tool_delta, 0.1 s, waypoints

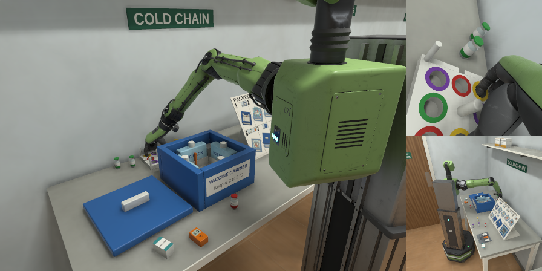R -236 523 1043, 1 99 16, -99 4 -16, 47, tips 15 5 125, 15 89 126, 6 43 74, -10 40 66. Base. Camera 548, -1 39 92, 100 4 0

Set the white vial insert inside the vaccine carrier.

R500501504501497503496t500503500i500497500m500500500r500500500 B500500500
